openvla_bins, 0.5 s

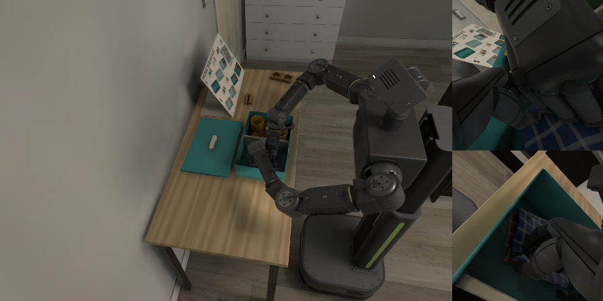R 233 18 1500, 12 49 86, -29 85 -44, 25, tips 13 20 105, 18 58 105, 4 58 105, -10 59 103, -24 60 92. L 148 4 1518, 6 50 86, 8 86 -50, 25, tips 13 -20 105, 18 -58 106, 4 -58 105, -11 -58 102, -23 -60 92. Base. Camera 1229, -7 -63 -77

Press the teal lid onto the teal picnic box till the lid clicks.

125 87 86 112 129 138 80 128 128 128 128 128 128 128 128 128 128 128 128 128 128 128 121 103 72 112 125 123 81 128 128 128 128 128 128 128 128 128 128 128 128 128 128 128 128 128 128
